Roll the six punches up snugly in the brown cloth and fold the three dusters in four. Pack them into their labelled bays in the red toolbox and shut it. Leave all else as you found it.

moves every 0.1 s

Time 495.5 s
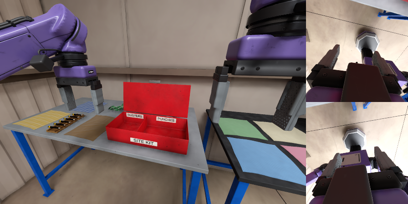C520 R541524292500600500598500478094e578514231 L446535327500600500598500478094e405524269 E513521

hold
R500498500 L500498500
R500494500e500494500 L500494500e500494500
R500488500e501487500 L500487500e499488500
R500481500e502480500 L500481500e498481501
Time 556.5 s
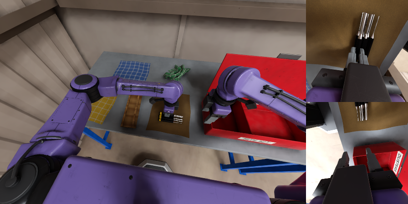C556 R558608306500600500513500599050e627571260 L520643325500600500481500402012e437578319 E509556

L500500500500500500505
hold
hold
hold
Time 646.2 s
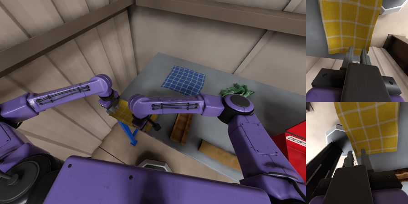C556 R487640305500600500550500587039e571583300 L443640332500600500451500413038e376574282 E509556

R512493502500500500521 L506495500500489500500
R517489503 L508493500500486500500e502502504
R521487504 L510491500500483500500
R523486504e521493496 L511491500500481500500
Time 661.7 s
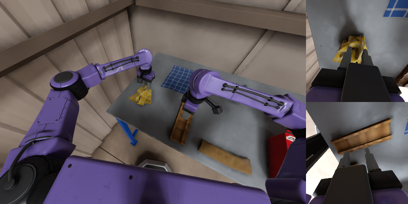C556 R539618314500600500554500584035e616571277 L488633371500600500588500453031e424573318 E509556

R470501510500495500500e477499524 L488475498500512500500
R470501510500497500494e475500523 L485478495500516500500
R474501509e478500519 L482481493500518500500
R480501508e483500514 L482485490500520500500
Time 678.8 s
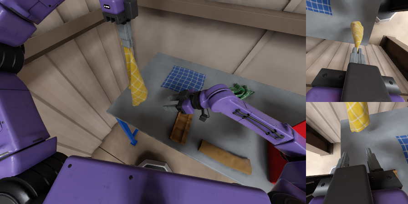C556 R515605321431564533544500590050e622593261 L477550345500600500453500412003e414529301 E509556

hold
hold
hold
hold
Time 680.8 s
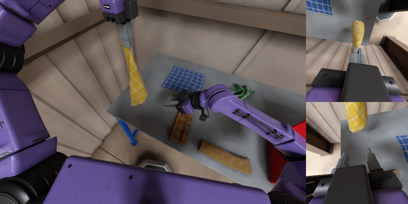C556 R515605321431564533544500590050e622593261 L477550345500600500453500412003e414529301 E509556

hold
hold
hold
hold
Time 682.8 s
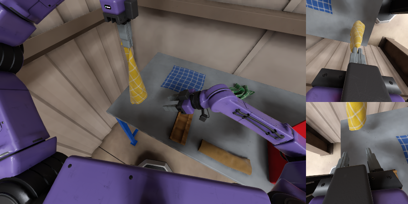C556 R515605321431564533544500590050e622593261 L477550345500600500458500409003e414528300 E509556

R500500500 L500500501500491500500
L501500501500488500500
L501500501500486500500
L500499501500484500500
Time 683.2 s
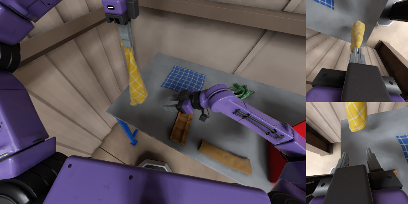C556 R515605321431564533544500590050e622593261 L477551346500600500473500404003e415527299 E509556

L500499501500482500500
L500500501500480500500e501496497
L501500501501479500500
L501500501501479500500
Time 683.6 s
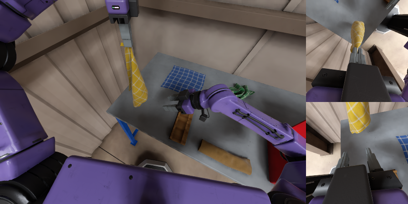C556 R515605321431564533544500590050e622593261 L477550346500600500498500400003e415525298 E509556

L501499502500479500500
L501499501500478500500
L501499501500478500500
L501500501500479500500
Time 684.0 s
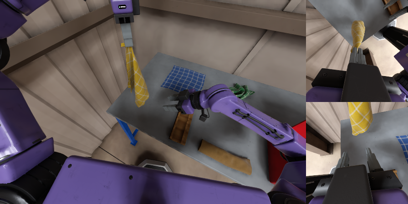C556 R515605321431564533544500590050e622593261 L478550347500600500526500403003e416522296 E509556

L500500502500479499500e502497497
L500500502500479499500
L500500502500478500500
L501500501500478500500
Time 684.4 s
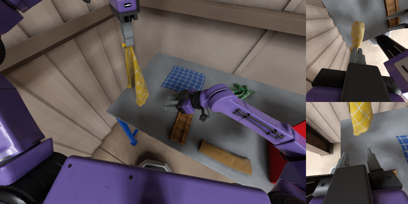C556 R515605321431564533544500590050e622593261 L478550347500600500551500414003e417520294 E509556

L501500501500479500500
L501499501500479500500
L501499501500479500500e504495496
L502499501500478500500
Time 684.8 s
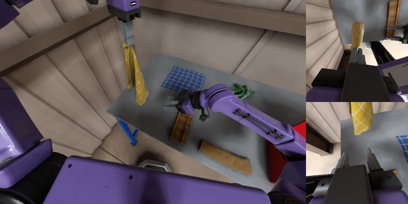C556 R515605321431564533544500590050e622593261 L478550348500600500570500428003e419517292 E509556

L502500501500478500500
L502500501500479500500
L502500500500479500500
L502500500500479500500
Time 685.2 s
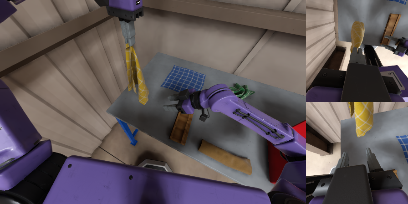C556 R515605321431564533544500590050e622593261 L479550348500600500588500453003e421515290 E509556

L502500501500478500500e505495496
L502500501500478500500
L502500501500479500500
L503499500501480500500
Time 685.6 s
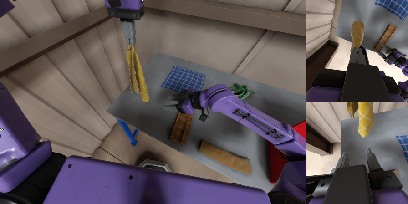C556 R515605321431564533544500590050e622593261 L480550348500600500598500479003e424513289 E509556

L503499500501481500500
L503500500500482500500
L502500500500484500500
L501500500500486500500e503498498
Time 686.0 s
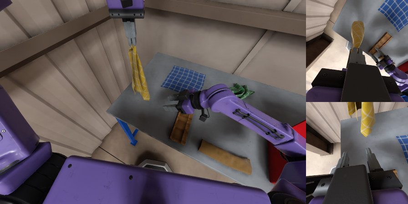C556 R515605321431564533544500590050e622593261 L481550348500600500600500500003e426511287 E509556

L501500500500488500500
L501500500500490500500
L501500500500493500500
L501499500500495500500
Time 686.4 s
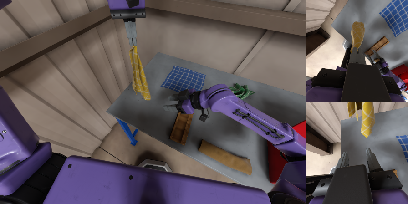C556 R515605321431564533544500590050e622593261 L481550349500600500599500513003e427510286 E509556

L501499500500497500500
hold
hold
hold
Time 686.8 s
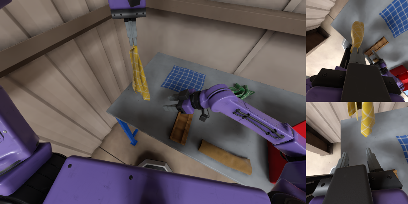C556 R515605321431564533544500590050e622593261 L481550349500600500599500516003e428510286 E509556

hold
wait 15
R499499501501500501493
R497498502501500502500
R495495504502500504493
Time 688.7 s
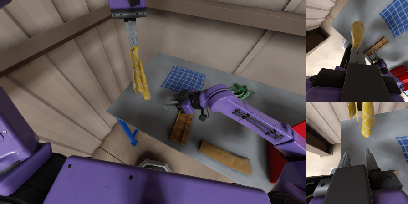C556 R515605321430563534544500590039e622593261 L481550349500600500599500516003e428510286 E509556

R492492507503501505493
R488490510504501508493
R485489513505501510493
R483489514506501512493e495505505
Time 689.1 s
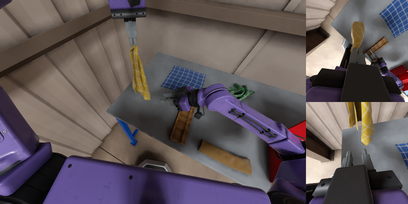C556 R510601325424554538545500590025e621595262 L481550349500600500599500516003e428510286 E509556

R481489515506502512493
R480491515507502513493
R479494515507502513494
R479497515507502512500
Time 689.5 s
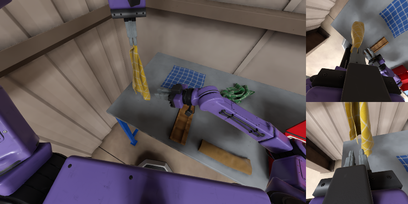C556 R503598331418538543547500589016e617599265 L481550349500600500599500516003e428510286 E509556

R479499514506502512500
R480502513506502511500e482525503
R482504512505502510500e482525501
R485505510505502508500
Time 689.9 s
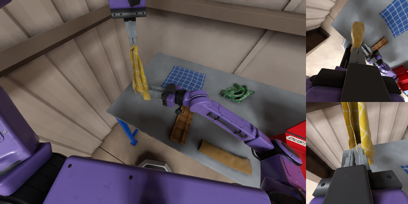C556 R495599336415523547548500588016e611607266 L481550349500600500599500516003e428510286 E509556

R488505507504502506500
R492504504502501504500
R495502503501501503500
hold
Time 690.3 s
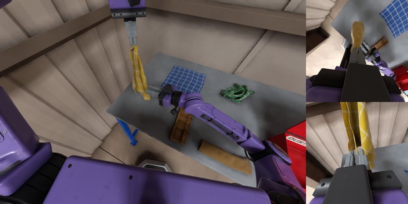C556 R492600338414518549550500587016e607612266 L481550349500600500599500516003e428510286 E509556

R499501501
hold
hold
R499500500500499500500
R498500500
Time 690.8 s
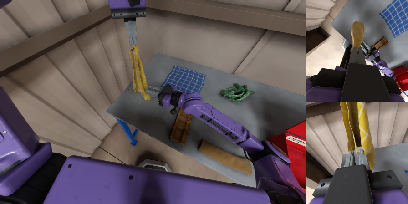C556 R492600338414517549550501587016e607612266 L481550349500600500599500516003e428510286 E509556

R496501500500497500500
R493501500500497500500
R491501501500497500500
R489501502500497500500
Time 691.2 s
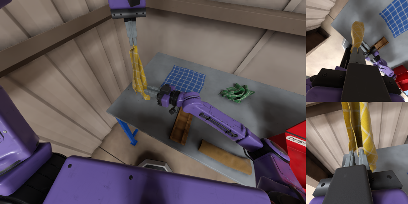C556 R491601338413517546547500588016e606611268 L481550349500600500599500516003e428510286 E509556

R488502504
R488503505
R489502505
R490502505
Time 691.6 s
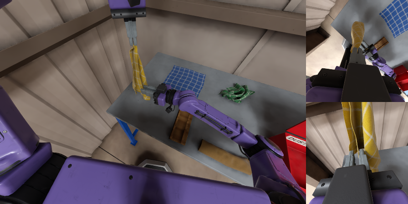C556 R486602340412517544545501589016e603611271 L481550349500600500599500516003e428510286 E509556

R491502504
R493502504
R495501502
R497500502
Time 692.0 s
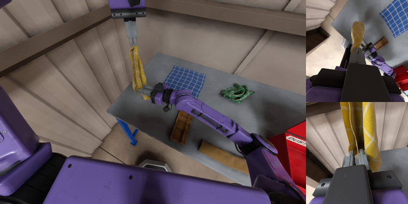C556 R483602341412517544545501589016e600612273 L481550349500600500599500516003e428510286 E509556

hold
hold
hold
R500500500500500500495
hold
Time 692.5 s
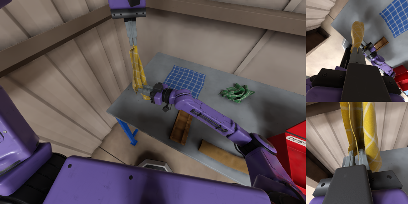C556 R482602341412517544545501589011e600612274 L481550349500600500599500516003e428510286 E509556

R500500500500500500497
hold
R500500500500500500497
hold
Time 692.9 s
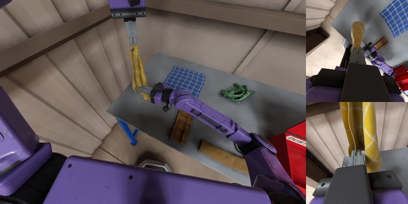C556 R482602341412517544545501589002e600612274 L481550349500600500599500516003e428510286 E509556

hold
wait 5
R501499499500500499500 L500500500500501500500
R502499499500501498500 L500501502500503500500
R505498499499501497500e501501498 L500501504500507500500
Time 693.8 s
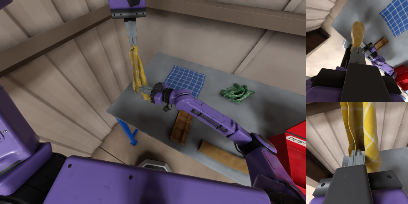C556 R483602341413519545546500589002e600612274 L481550349500600500599500513003e428510286 E509556

R507498499497502495500e502499499 L500502506500510500500
R510497498496502493500 L500503509500514500500
R511496498496503492500 L500504511500517500500
R513496497495503491500 L500504512500519500500
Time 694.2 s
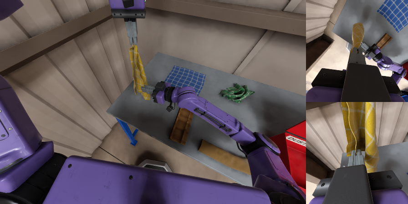C556 R487601341416528546548500588002e602610274 L481552352500600500600500495003e428512289 E509556

R513495497495503490500 L501505512500520500500
R513495497494504490500 L501505511500521500500
R513495498494504490500 L501505511500521500500e500512514
R512495498494503490500 L501505511500521500500
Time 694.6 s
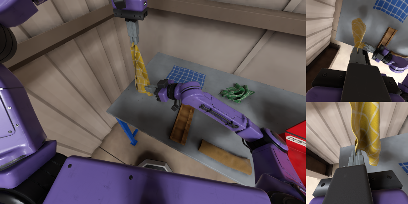C556 R492599340423542548552500585002e604605276 L482553357500600500595500468003e429516294 E509556

R513495499494503490500 L501505511500521500500
R512495499494503490500 L502506511501521500500
R513494499494504491500e500483509 L502506511501521500500
R512493499494503491500 L503506510500521500500
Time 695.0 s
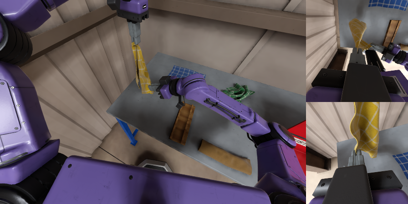C556 R496597339430554547556500583002e606597279 L482555361500600500583500444003e429520298 E509556

R512493499494503491500 L502506510500521500500
R512493500494503490500 L502506510500521500500
R512494500493504490500 L502507510500520500500
R511493500493504491500 L503506510500520500500
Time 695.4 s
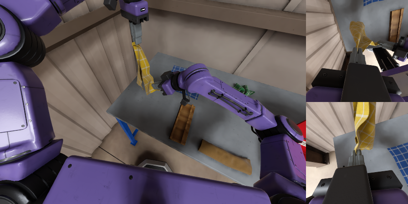C556 R501595339440566545559500580002e606590283 L483558364500600500565500424003e431523302 E509556

R511493500493503491500 L503507509500521500500e503513511
R511492500493503491500 L503507509500521500500
R512493500493503491500 L503507509500521500500
R511493500493504491500e494482508 L503507509501521500500
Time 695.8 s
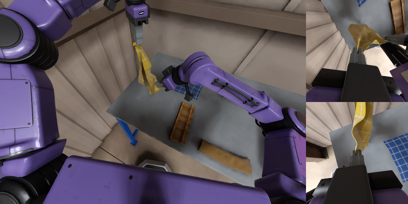C556 R505592339449576541563500578002e605582285 L484560368500600500542500409003e433528305 E509556

R511493501493504491500e493482508 L503507509501521500500
R511492501493503491500 L504507508500521500500
R511492501493503491500 L504507509500520500500
R511492501492503492500 L504508508500521500500
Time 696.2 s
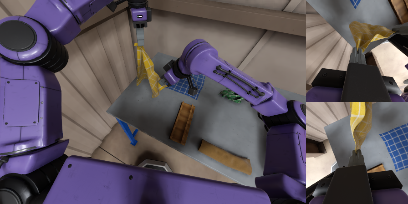C556 R509590340459583537565499576002e603575288 L486563371500600500520500402003e435531308 E509556

R511492501492504492500 L504508508500521500500
R510492501492504492500 L503508508500521500500
R510492501492503491500 L504508508500520500500
R510492502492503492500 L504508508501521500500
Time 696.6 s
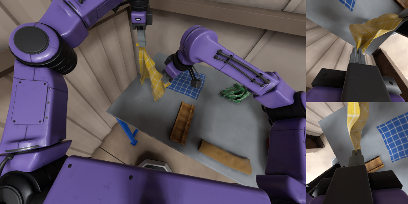C556 R512587340469591529569500573002e600567290 L487566374500600500493500400003e438535310 E509556

R510491503492503492500 L504509507501521500500e505513507
R510491502492504492500 L504509507500521500500
R509491502492504492500 L504509507500521500500
R509491503492504492500 L504509507500521500500
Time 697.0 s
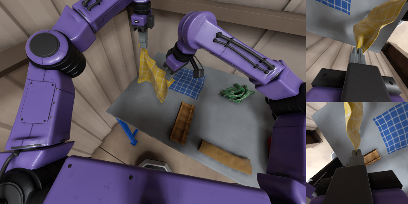C556 R516584341480596521572500570002e597559291 L488569377500600500467500406003e441539312 E509556

R509491503492503492500 L505509506500521500500
R509490504492503492500 L505509506500520500500
R509490504492503493500e485484503 L506509506500520500500
R508490504492503493500e484485503 L506509505501520500500
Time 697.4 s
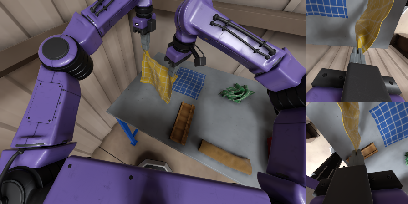C556 R520580343491599510575500566002e591551292 L490573379500600500441500420003e444542314 E509556

R508491504492503493500 L506510505500520500500
R507492503493503494500 L506508504500517500500
R505493503495503495500 L504507503500514500500
R504495502496502497500 L503504502501509500500
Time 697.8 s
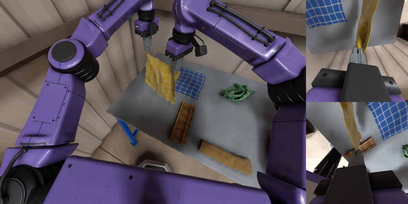C556 R522577344499600502577500564002e586546292 L492576381500600500425500434003e447545314 E509556

R502497501498501498500 L502502501501506500500
L501501500500503500500
hold
hold
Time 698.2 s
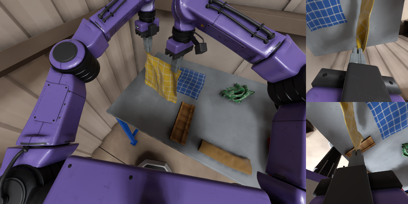C556 R523576344500600500577500563002e585545293 L493576381500600500423500437003e447545315 E509556

hold
hold
hold
hold
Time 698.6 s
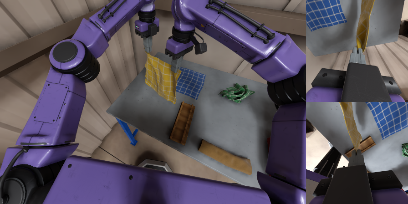C556 R523576344500600500577500563002e585545292 L493576381500600500423500437003e447545315 E509556

hold
hold
hold
hold
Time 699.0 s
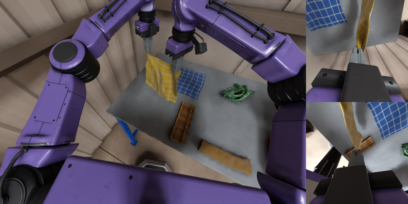C556 R523576344500600500577500563002e585545292 L493576381500600500423500437003e447545315 E509556

hold
hold
hold
hold
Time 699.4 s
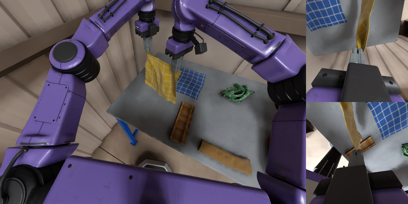C556 R523576344500600500577500563002e585545292 L493576381500600500423500437003e447545315 E509556

hold
hold
R500502499 L499502499
R499504499 L498505499
R498509498 L497510498
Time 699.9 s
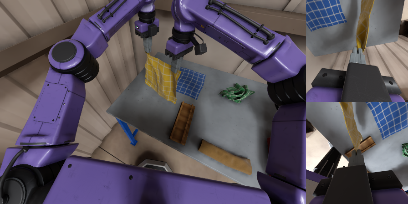C556 R522577344500600501577500563002e585545293 L492577381499600500423500437003e446545315 E509556

R496514496499500500500 L495514497
R494520494 L493519495e476511504
R491523492e502513504 L490522493
R487523489e501514504 L487523490
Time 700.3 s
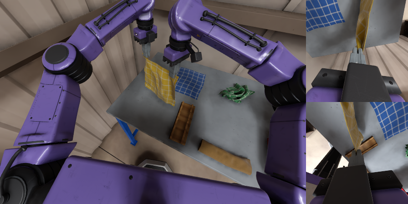C556 R520584342500600500577500563002e586548293 L490584379499600500423500437003e438549316 E509556

R484522487e498513505 L484523488
R482520485 L482521485
R481519484 L481519484
R480518483 L480517483
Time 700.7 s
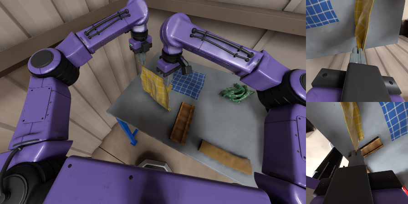C556 R514592337500600500577500563002e585553295 L484592374500600501423500437003e425552316 E509556

R480517484 L480517483
R480517484 L479517484
R480517484e491508505 L480517484
R479516483e491509505 L480516483
